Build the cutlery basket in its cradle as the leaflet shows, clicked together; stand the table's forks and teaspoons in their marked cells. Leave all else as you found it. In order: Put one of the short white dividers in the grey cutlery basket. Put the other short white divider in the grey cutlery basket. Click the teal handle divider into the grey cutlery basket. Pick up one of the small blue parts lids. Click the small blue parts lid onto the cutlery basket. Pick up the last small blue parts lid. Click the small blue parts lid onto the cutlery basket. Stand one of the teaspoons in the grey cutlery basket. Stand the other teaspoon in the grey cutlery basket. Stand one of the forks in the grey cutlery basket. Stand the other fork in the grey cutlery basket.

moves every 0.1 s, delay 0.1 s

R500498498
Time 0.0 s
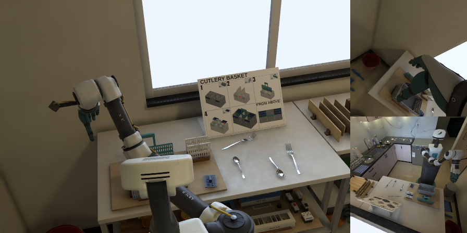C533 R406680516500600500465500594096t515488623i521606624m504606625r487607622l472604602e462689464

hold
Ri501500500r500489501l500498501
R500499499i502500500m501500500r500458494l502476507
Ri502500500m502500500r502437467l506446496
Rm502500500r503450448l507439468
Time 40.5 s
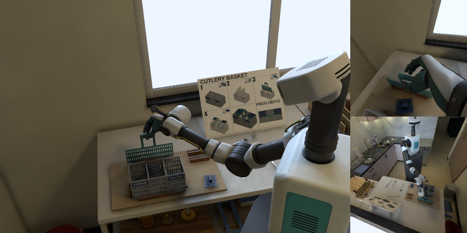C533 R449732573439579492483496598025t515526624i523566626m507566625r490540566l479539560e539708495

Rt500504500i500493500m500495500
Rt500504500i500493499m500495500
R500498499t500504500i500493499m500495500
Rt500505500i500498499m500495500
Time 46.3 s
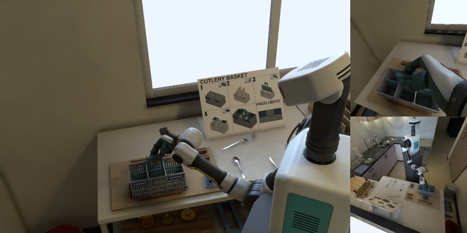C533 R459733535437577491485500599008t517533624i527555626m510555625r490543556l478542551e551726468

hold
hold
hold
R499503498t501519493i495490496m497491496
R499496498t500501500i500500501m500499500
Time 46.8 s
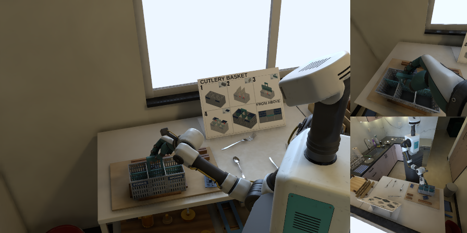C533 R459733535437577491485499599008t518533624i528555626m510556625r490543556l478542551e551727468

R499495498t500498500i500502500m501502500
R500493498t500496499i501504499m501504499
R501484497500499500500t500493499i502514499m501509499r500499502l500499501
R503474498501497500500t499493500i499510499m498508500r501497503l501497503
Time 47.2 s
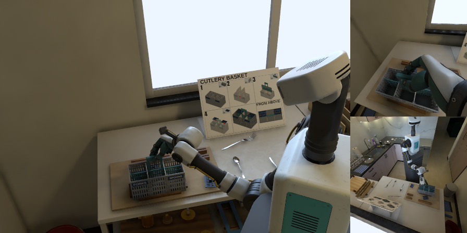C533 R459732535438578490485501599013t517530624i528558626m510559625r490543556l478542551e550726468

R511472500502491498500t498499501i497505500m497505501r500498506l500499504
R518476501504486497500i496499500r500499504l500499503
R520485501504486497500m498500500l500501504
R516493500503490498500r500500502l501499504
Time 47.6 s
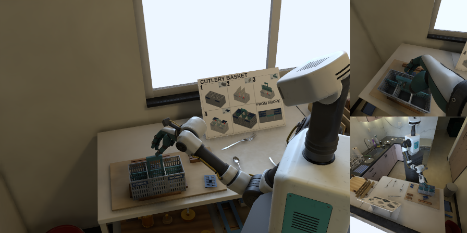C533 R463722535441580486474498597026t516526625i525567625m508566625r490540561l478540555e552725474

R508498499501495499500i499500500r500500502l501499504
R503499498r500500502
Rr500500502
Rr500500502
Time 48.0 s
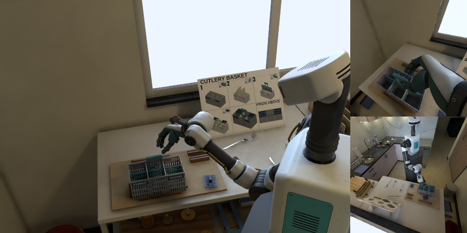C533 R467721535444581482465497594024t515527625i524566625m507566625r490540563l479539559e557726478

Rr500500502
Rt500497501i500506502m499496498
Rt499485502i498519503m498484486
Rt499471500i495530500m499480470
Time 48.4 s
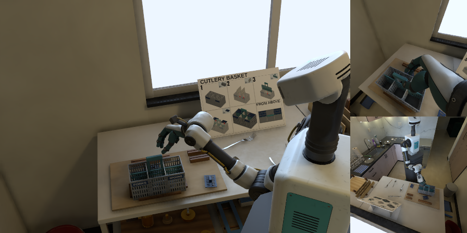C533 R467721535444581482465497594025t515526625i524568626m507565624r490540566l479539559e557726478

Rt500467497i495531496m500482460
Rt501475496i494521495m501494467
Ri496510497m501499481
Rt500495499i497503499
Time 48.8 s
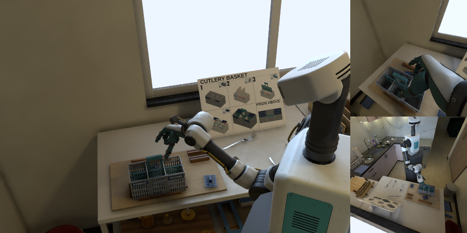C533 R467721535444581482465497594065t515493624i518603625m506543582r490540566l479539559e557726478

Rm500500497
hold
R501498498500499500500t500509502i500492502
R506496497501494499500t500516502i500482502
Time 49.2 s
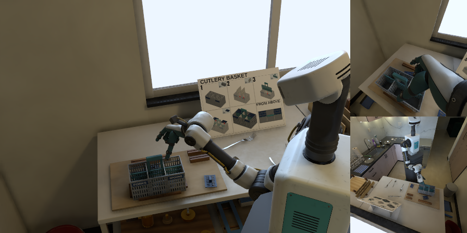C533 R467721535444581482465497594072t515488623i515605624m506543574r490540566l479539559e557726478

R513496497503487497500t500515501i500483501
R528500499506480496500t500510500i500488500
R543507500507475495500t500509499i500488500
R550515501507471494500t500511500i500487500
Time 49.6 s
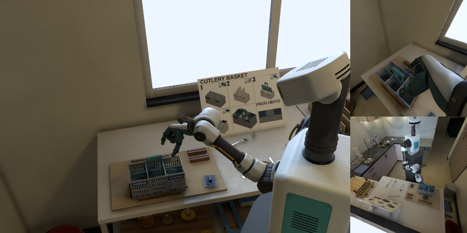C533 R475722534453585476446494584045t515505625i515586625m506543574r490540566l479539559e566726486

R551521502507470494500t500512500i500488500
R547527502507470494500t500511500i500495500
R542531502507470494500t500500499i500497500
R535537502507470494500t500510498i501486497m500500498r500500498l500501499
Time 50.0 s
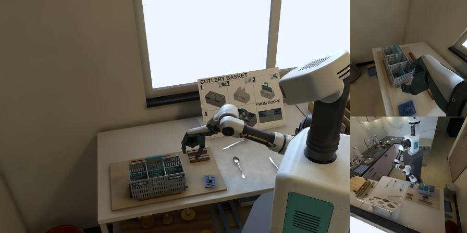C533 R497732535473591469415493553025t515519625i515574625m506543574r490540566l479539559e600712506

R531541502507470494500t500503500i500498500m501500500r500500501l500501500
R527543502506472495500m500500501r500500501
R523541502506475495500i499506501r500500501l500500501
R516532500505481496500
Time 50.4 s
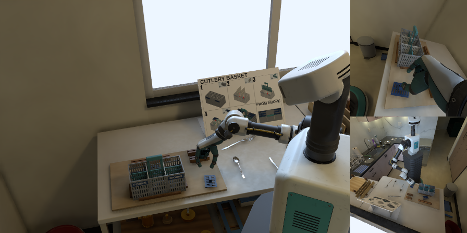C533 R510750536493595471401497514020t515522624i516570625m506543574r490540566l478540559e609703511

R509522499503488497500
R504511499
hold
hold
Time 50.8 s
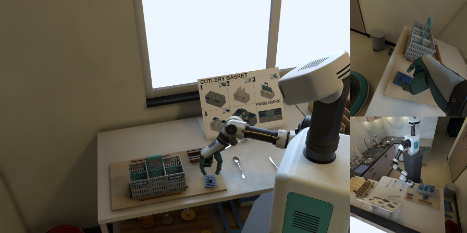C533 R514758536501597474400500499021t515521624i515572625m506543575r490540566l478539560e606708509

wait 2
R499499500
hold
R499499500
hold
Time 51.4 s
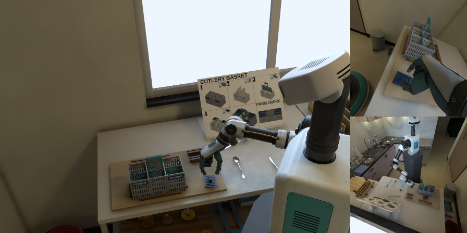C533 R514759537501597474400501499021t515521624i515572625m506543575r490540566l478539560e606708509

hold
hold
R499508499500499500500t500506500i500496500
R499517498
R499520498i500496500
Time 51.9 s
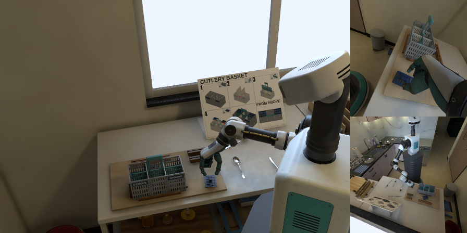C533 R514761537501597474400500498018t515524624i515570625m506543574r490540566l478539560e605709508

R499515499t500505500i500496500
R499508499501500501500t500504500i500496500
Rt500504500i500496500
R500499499t500504500i500495500
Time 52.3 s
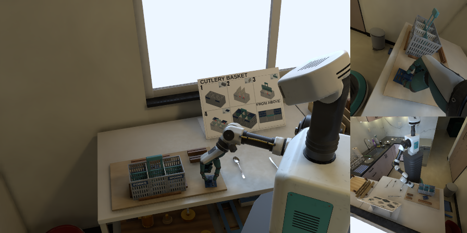C533 R514767536500597474400500498009t515530624i515565625m506543574r490540566l478539560e602712505

Rt500504500i500495500
Rt500504500i500495500
Rt500504500i501495500
Rt500504500i501495500
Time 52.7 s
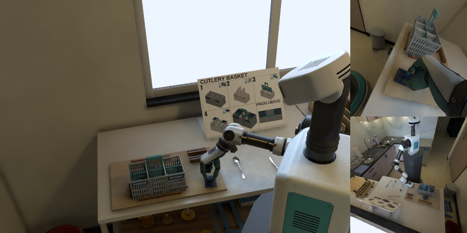C533 R514767537500597475400500498002t515534625i516560626m506543574r490540566l478539560e602713505

Rt500502499i500497499
Rt500506497i500494497m500500498r500500498l501500499
Rt501511496i502490496m500500497r500500497l501500497
Rt501512496i502490496m500500497r500500497
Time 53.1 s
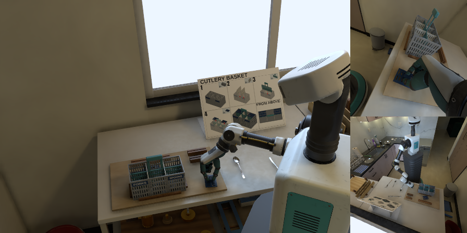C533 R514767537500597475400500498001t515535624i516558625m506544574r490540565l479539559e602712505

Rt501511497m500500497r500500497l501500497
R499497499t501510497i501491497m500500497r500500497
R495486500500503499500t501509498i501492498m500500497r500500497l500500498
R488474502500508498500t501508498m500500497r500500497l500500498
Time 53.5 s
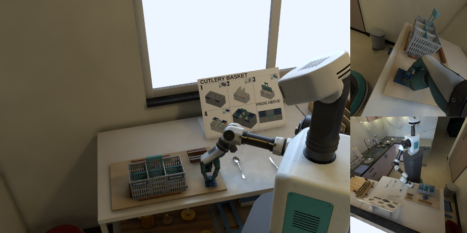C533 R514766537500597474400500499000t515536624i516558625m506544570r490540561l479540556e602712505

R478464505499515497500t501507498i501492498m500500497l500500498
R470458506499521496500m500500497r500501497l500501498
R465455507499524496500i501493498m500500497l500501498
R463454508499526496500t501507498m500500497
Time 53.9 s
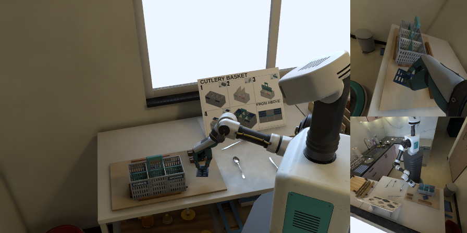C533 R504751539498596474403504522000t515536624i516558626m506544566r490540558l479540553e598713506

R463455510499526496500m500501498r499501499l500501499
R462456512500526496500
R459462516500525497500
R456468518500524497500t501506498i500494498r500501500
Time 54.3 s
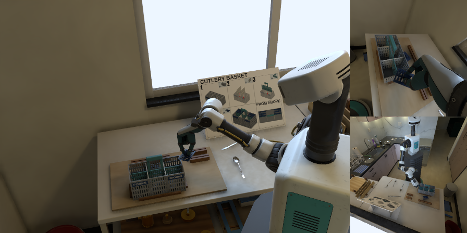C533 R488733545493596474418510556001t515536624i516558626m506545564r490541557l478541552e576717503

R452477518501524499500
R450486514503523500500
R448495502504521501500
R447501489504520502500
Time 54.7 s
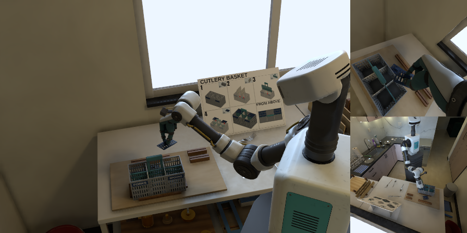C533 R468725552486597478442510581001t515535624i516558626m506545564r490542557l478541552e547712497

R447508479505520502500
R450513473505519502500
R460519469505517503500
R472524470504516503500
